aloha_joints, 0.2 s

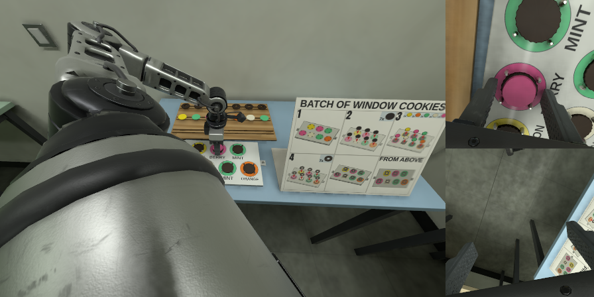R joints 111 42 -66 115 -56 115 -95, 305 -153 400, 0 0 -100, 0 100 0, 110. L joints 55 92 -86 117 -105 61 -6, 287 416 29, 0 0 -100, -58 -82 0, 54. Torso joints 481. Base. Head 57 50. Camera 82 65 500, 35 54 -77, 84 -54 0
[0.951, 1.605, -1.510, 2.042, -1.828, 1.070, -0.111, 0.49, 1.942, 0.727, -1.157, 2.014, -0.986, 2.006, -1.661, 1.00, 0.481, 0.000, 0.000, 0.000, 0.996, 0.872]

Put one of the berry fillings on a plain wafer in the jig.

[0.951, 1.605, -1.510, 2.042, -1.828, 1.070, -0.111, 0.53, 1.943, 0.727, -1.157, 2.014, -0.986, 2.006, -1.661, 1.00, 0.481, 0.000, 0.000, 0.000, 0.994, 0.872]
